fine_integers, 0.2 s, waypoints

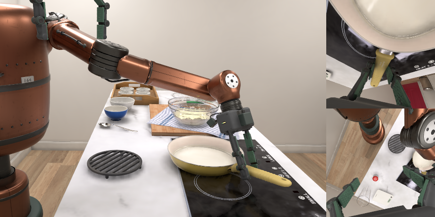R 510 30 412, 0 0 -100, 0 100 0, 138. L 803 409 54, 48 -12 -87, 24 97 0, 37. Camera 1104 -350 450, -62 73 -27, 75 66 4
50951,3034,41226,-1,-31403,-22,13800,80294,40890,5439,3216,26022,-841,3655

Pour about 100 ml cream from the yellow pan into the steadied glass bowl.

50924,3031,41239,-1,-31412,-29,13800,79056,37487,5487,5595,25673,-1480,0
